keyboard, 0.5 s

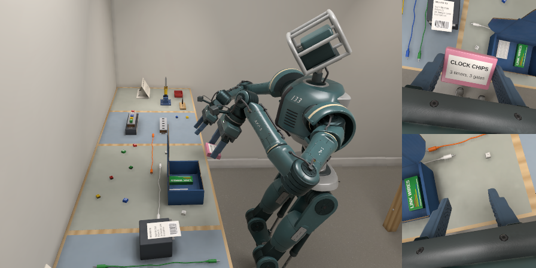R 22 719 1432, -57 82 -4, -8 -1 100, 57. L 75 563 972, -46 89 -4, -8 0 100, 71. Base. Camera 906, 3 46 89, 100 -6 0

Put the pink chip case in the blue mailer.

L> x6 B -9 -11 2.2
